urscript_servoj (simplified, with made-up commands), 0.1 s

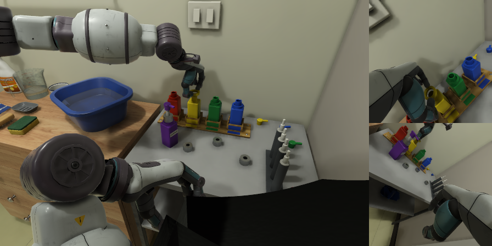R joints 16 -5 -52 138 -67 -115 19, 377 -19 911, 0 -39 -92, 95 -29 12, 50, tips 22 23 154, 30 93 155, 6 93 154. L joints 104 43 -92 94 50 -58 59, 847 158 936, 3 -1 -100, -100 9 -3, 20, tips 24 -30 133, 26 -85 135, 8 -55 81. Torso joints 478. Base. Camera 163 -145 1306, 74 37 -57, 44 -90 -2
right: servoj([0.2863, -0.0816, -0.9084, 2.4150, -1.1771, -2.0081, 0.3287])
right: rq_move(149)
right: set_thumb([0.022, 0.023, 0.154])
right: set_index([0.030, 0.093, 0.155])
right: set_middle([0.006, 0.093, 0.154])
left: servoj([1.8104, 0.7520, -1.6058, 1.6464, 0.8703, -1.0108, 1.0246])
left: rq_move(213)
left: set_thumb([0.024, -0.030, 0.133])
left: set_index([0.026, -0.085, 0.135])
left: set_middle([0.008, -0.055, 0.081])
set_torso([0.478])
set_base([0.000, 0.000, 0.0000])

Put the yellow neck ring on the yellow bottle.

right: rq_move(148)
right: set_index([0.030, 0.092, 0.155])
right: set_middle([0.006, 0.094, 0.154])
left: servoj([1.8071, 0.7539, -1.6047, 1.6485, 0.8640, -1.0052, 1.0295])
left: rq_move(221)
left: set_thumb([0.024, -0.032, 0.132])
left: set_index([0.026, -0.082, 0.134])
set_base([0.000, 0.000, 0.0002])
